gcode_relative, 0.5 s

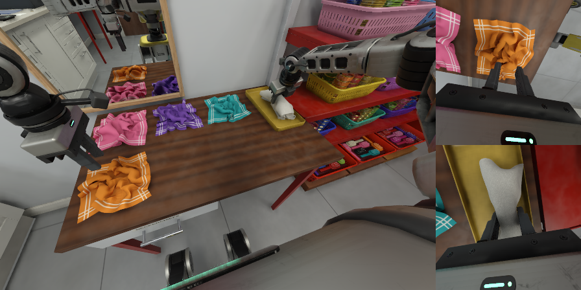R 595 -458 784, 35 -19 -92, 1 -98 21, 35. L 388 199 873, 0 0 -100, -100 -3 0, 30. Base. Head -17 50. Camera 114 -23 1161, 61 -19 -77, -30 -96 0

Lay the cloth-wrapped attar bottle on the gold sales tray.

T1 G91 G1 X0.0 Y2.8 Z-1.1 A1.6 B0.1 C0.0 S32.4
